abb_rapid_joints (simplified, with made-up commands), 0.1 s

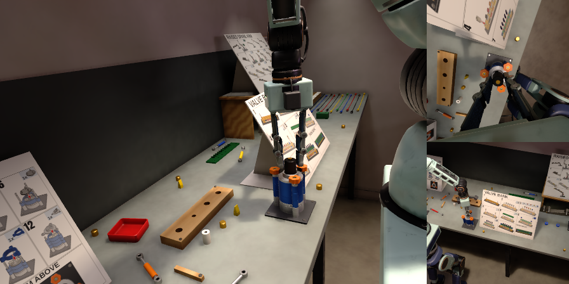R joints -14 26 -64 131 36 42 -14, 291 -231 144, 0 0 -100, -88 -48 0, 33. Torso joints 392. Base. Camera 112 389 411, 50 -80 -31, -86 -49 -12
MoveAbsJ [-14.2,26.2,-63.6,131.1,35.7,42.3,-13.8], v10, fine, tool0;
g_MoveTo 32.7;
Set_torso [392.1];
Set_base [0.0,0.0,0.0];

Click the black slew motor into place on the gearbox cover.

MoveAbsJ [-14.4,26.1,-63.8,131.1,35.6,42.5,-13.6], v20, fine, tool0;
g_MoveTo 41.7;
Set_base [-0.2,0.0,0.0];
